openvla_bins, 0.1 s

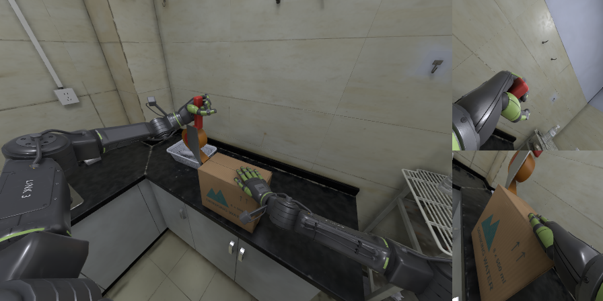R 84 177 611, -15 49 86, -27 -85 45, 29, tips 53 105 75, 28 143 97, 4 154 102, -18 145 97, -41 125 83. L -46 -175 556, 95 -1 -30, -19 77 -61, 1, tips -2 -23 122, 19 -41 89, 6 -37 68, -9 -33 64, -21 -33 61. Base. Head 23 34. Camera 1454, 0 -83 -56

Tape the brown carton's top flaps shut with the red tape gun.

128 128 128 128 128 128 38 128 128 128 128 129 126 128 128 128 128 128 128 128 128 128 134 129 124 131 126 132 0 128 128 128 128 128 128 128 128 128 128 128 128 128 128 128 128 128 128 128 128
